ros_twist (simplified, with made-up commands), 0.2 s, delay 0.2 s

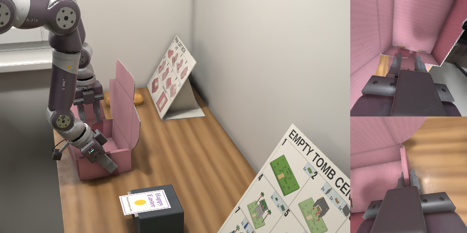R 442 -109 885, 57 1 -82, 1 -100 0, 13. L 432 98 932, 6 0 -100, -100 -2 -6, 37. Base. Camera 173 -1297 1673, 32 83 -46, 93 -36 1

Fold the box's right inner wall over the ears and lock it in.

right_twist: {linear: {x: 0.001, y: 0.000, z: 0.005}, angular: {x: 0.00, y: 0.00, z: 0.00}}
right_gripper: {position: 0.000}
left_twist: {linear: {x: 0.000, y: 0.000, z: 0.000}, angular: {x: 0.00, y: 0.00, z: 0.00}}
left_gripper: {position: 0.038}
cmd_vel: {linear: {x: 0.000, y: 0.000}, angular: {z: 0.00}}
